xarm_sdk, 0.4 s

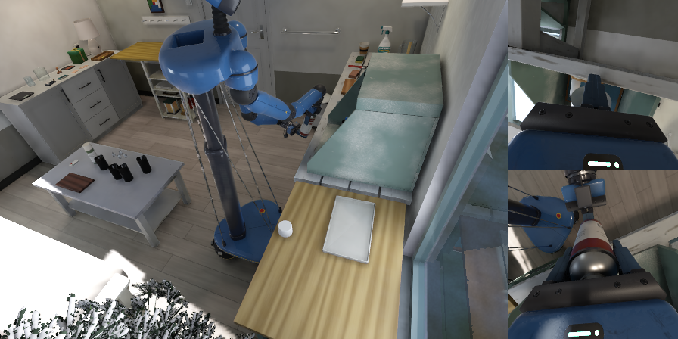R 475 223 986, -20 20 -96, 71 70 -1, 69. L 452 237 855, 65 -70 -29, 72 69 -2, 0. Base. Camera 65 -1308 1993, 0 75 -66, 99 -11 -12
right.set_servo_cartesian([475.2, 223.4, 986.2, -179.7, -16.3, 134.5])
right.set_gripper_position(625)
left.set_servo_cartesian([451.8, 236.9, 854.8, -175.9, 73.0, 137.5])
left.set_gripper_position(0)
base.move(0.0, 0.0, 0.0)

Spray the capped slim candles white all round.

right.set_servo_cartesian([480.6, 210.2, 997.8, -180.7, -20.5, 134.4])
right.set_gripper_position(601)
left.set_servo_cartesian([464.1, 228.3, 902.4, -179.6, 71.3, 133.5])
base.move(0.0, -0.1, 0.0)
